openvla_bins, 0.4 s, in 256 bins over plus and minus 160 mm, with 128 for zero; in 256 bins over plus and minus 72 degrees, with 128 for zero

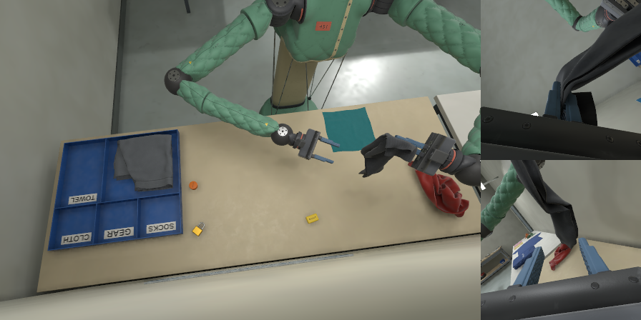R 356 -26 968, 92 36 -16, -37 93 -1, 56. L 457 -56 730, -90 -41 17, -35 89 29, 4. Base. Camera 1237, -2 -37 -93

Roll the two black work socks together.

128 128 128 128 128 128 130 121 120 107 104 119 136 0 128 128 128
